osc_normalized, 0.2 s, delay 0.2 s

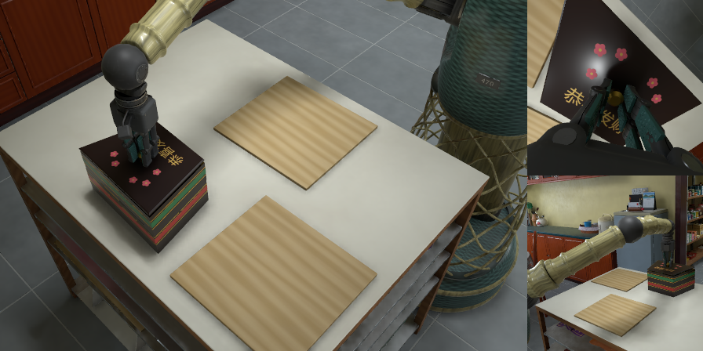R 908 -520 170, 1 -1 -100, 24 -97 1, 23. Base. Camera 1444 212 1049, -54 -40 -74, -60 80 0

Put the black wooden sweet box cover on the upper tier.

[-0.001, 0.000, -0.016, 0.000, 0.000, 0.000, 1.00, 0.000, 0.000, 0.000]
